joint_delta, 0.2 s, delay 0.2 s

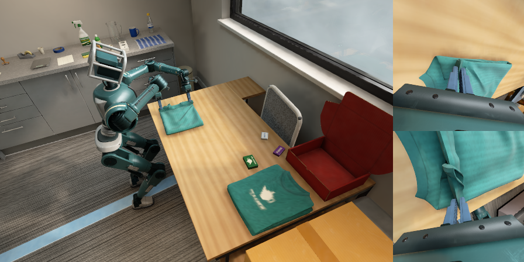R joints 113 -22 -111 85 -61 88 95, 301 95 828, 0 -40 -92, 1 -92 40, 8. L joints 89 37 -92 84 -72 68 -136, 530 99 829, 1 -44 -90, 1 -90 44, 6. Torso joints 259. Base. Camera 224 -1325 1820, 17 72 -67, 95 -30 -8

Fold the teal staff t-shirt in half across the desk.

R378484553439390616525499 L468525510499515474459499 T499 B500500500
